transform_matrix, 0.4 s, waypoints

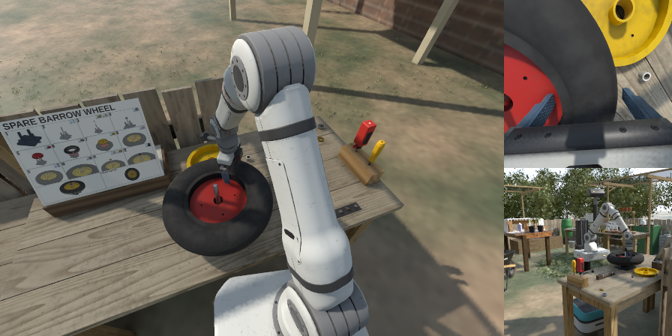R 558 145 125, 10 -4 -99, 92 -39 10, 110. Base. Head -7 49. Camera 1 140 757, 65 -8 -75, -13 -99 0
matrix: 0.391 0.915 0.095 0.558 0.920 -0.389 -0.043 0.145 -0.003 0.105 -0.995 0.125; gripper: 0.110
base: 0.000 0.000 0.000
head: -0.129 0.854

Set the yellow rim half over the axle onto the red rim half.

matrix: 0.391 0.920 0.001 0.518 0.920 -0.391 -0.007 0.161 -0.006 0.004 -1.000 0.244
